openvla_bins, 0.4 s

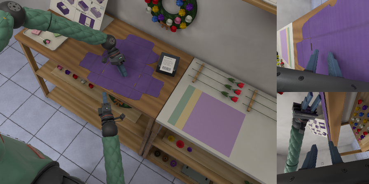R -191 23 1322, -20 -85 49, -9 51 85, 30. L -85 -107 1413, 41 85 32, -50 -8 86, 24. Base. Camera 1987, 10 -51 -85

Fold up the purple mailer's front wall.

128 129 130 128 128 128 70 129 129 129 128 128 128 56 128 128 128
